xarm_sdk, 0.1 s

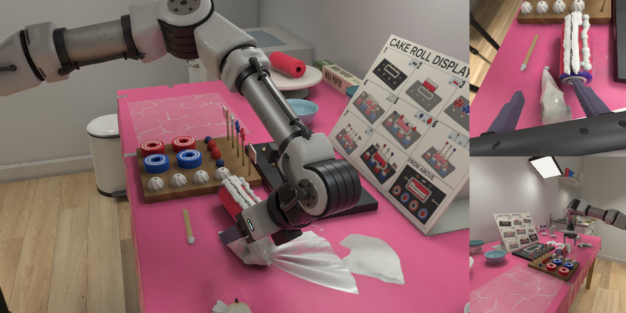R 644 -198 820, -27 68 -69, 93 36 0, 76. Base. Camera 455 -801 1280, 24 86 -46, 96 -28 -1
arm.set_servo_cartesian([644.3, -197.5, 819.7, -179.6, -46.6, 111.1])
arm.set_gripper_position(589)
base.move(0.0, 0.0, 0.0)

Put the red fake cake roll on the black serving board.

arm.set_servo_cartesian([650.0, -183.4, 852.7, -180.2, -33.6, 107.5])
base.move(0.2, -0.3, 0.0)
